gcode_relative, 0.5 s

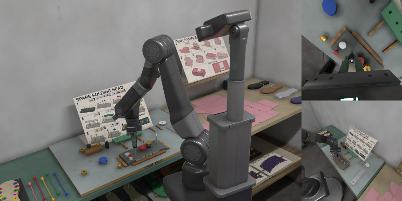R 403 173 904, 0 0 -100, 88 -48 0, 18. Base. Camera -876 551 1699, 86 -33 -39, -38 -92 -7

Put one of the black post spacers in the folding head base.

G91 G1 X0.0 Y0.7 Z-33.3 A0.0 B0.0 C0.0 S0.1
